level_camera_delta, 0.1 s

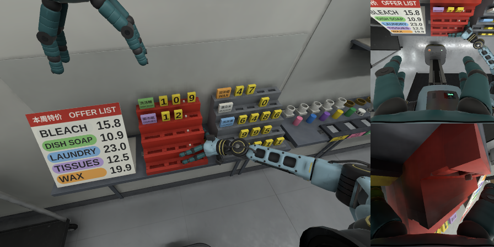R 30 604 406, -78 47 41, -54 -17 -83, 112, tips 19 -93 114, 19 94 113, -19 94 113, -19 -94 113. L -140 131 265, 0 100 0, 98 0 20, 112, tips 19 66 131, 19 -66 131, -19 -66 131, -19 66 131. Base. Head -11 49. Camera 1451, 0 75 66, 100 0 0

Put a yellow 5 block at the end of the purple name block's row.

R501501493t500499499i500500500m500500500r500500500 L500500500500500500500 B500500500 E500499
